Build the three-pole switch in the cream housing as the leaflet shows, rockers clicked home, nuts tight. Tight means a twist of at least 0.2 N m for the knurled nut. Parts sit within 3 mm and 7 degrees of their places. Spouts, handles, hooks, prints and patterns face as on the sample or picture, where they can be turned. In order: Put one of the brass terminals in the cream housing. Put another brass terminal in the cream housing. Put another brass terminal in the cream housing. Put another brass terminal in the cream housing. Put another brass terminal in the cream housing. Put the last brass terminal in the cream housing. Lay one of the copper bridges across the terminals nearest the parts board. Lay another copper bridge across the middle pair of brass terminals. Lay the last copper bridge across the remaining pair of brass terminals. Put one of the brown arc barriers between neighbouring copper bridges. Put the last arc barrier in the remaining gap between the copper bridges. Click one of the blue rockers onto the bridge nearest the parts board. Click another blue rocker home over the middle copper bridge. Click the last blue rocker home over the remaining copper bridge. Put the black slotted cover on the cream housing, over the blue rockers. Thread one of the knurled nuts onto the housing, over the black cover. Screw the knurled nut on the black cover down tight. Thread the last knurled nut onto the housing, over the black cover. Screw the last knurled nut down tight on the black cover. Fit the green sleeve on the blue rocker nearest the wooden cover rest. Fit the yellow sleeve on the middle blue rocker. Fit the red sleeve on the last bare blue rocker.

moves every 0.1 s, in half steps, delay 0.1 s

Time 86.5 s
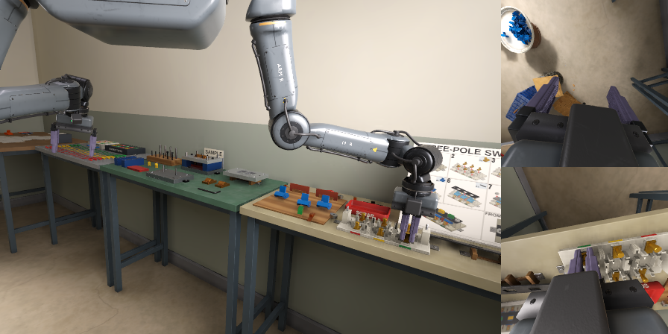C512 R610577412503600506416499555010e525507419 L353541469479597510590515540094e361504376

R499502496
R499502494
R500502498495500505500
R503500504489500508500
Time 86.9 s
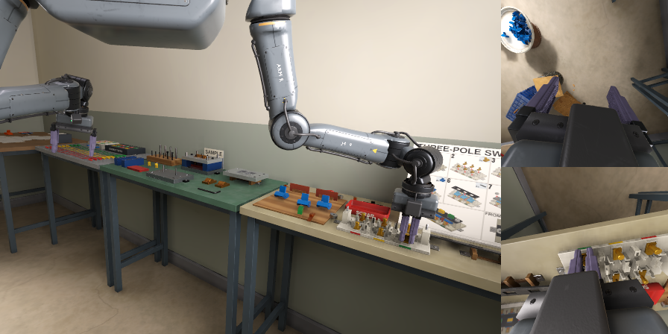C512 R609578411502600506416499555010e526507419 L352541470479597510590515540094e361504376

R502500502491500506500
R502500502
hold
hold
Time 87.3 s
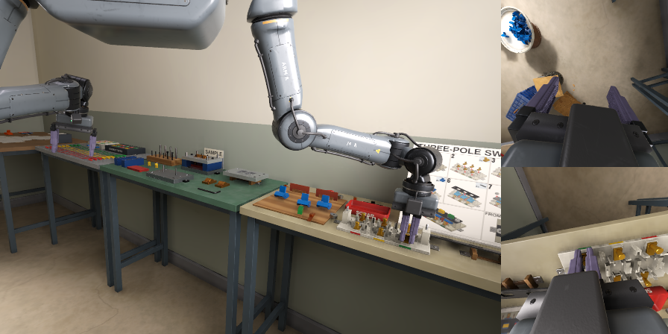C512 R610578411499600501416498555010e528507416 L352541470479597510590515540094e361504376

hold
R500502500500500500510
hold
hold
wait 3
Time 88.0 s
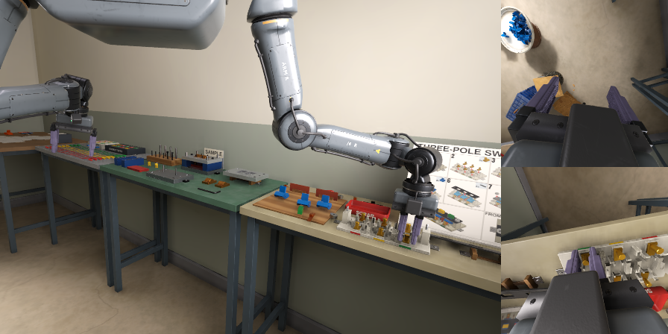C512 R610578411499600501416498555020e528507416 L353541470479597510590515540094e361504376

R500498500
R500494500
R500486500500500500506
R500468500
R498452502
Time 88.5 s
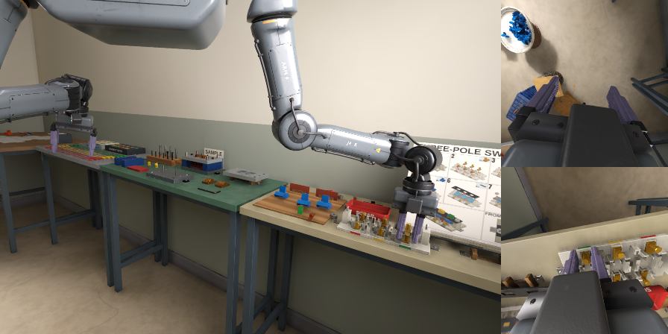C512 R610577412499600501416499555026e528507415 L352541470479597510590515540094e361504376

R489448508
R477454518500498500500
R455472536502496500500
R435490551502496500500
